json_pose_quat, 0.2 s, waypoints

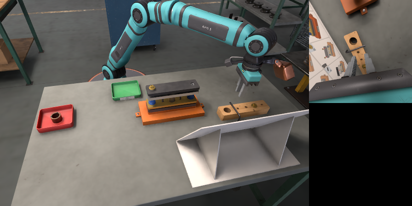R 598 701 122, 0 -1 -100, -99 -14 0, 24. Camera 1274 381 668, -72 -5 -69, -8 100 1
{"arm": {"position": [0.598, 0.701, 0.122], "rotation": [0.002, 0.754, -0.657, 0.004], "gripper": 0.024}}

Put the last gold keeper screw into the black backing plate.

{"arm": {"position": [0.590, 0.773, 0.094], "rotation": [0.002, 0.836, -0.549, 0.000]}}
